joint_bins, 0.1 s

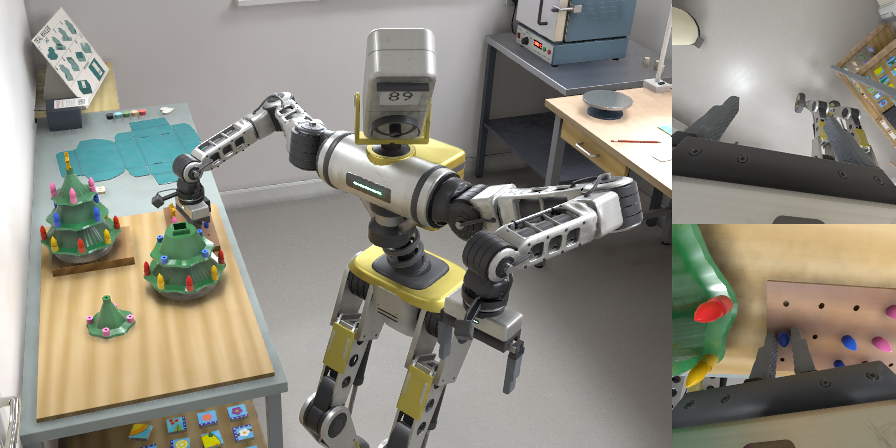R joints 99 126 -118 113 -103 74 6, 162 -536 843, 0 0 -100, -26 -97 0, 19. L joints -3 116 9 102 116 -91 14, 359 435 1105, 0 0 -100, 0 -100 0, 110. Torso joints 418. Base. Camera 1221 917 1942, -64 -58 -51, -67 74 0

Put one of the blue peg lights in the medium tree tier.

128 128 128 128 128 128 128 0 128 128 128 128 128 128 128 255 128 128 128 128
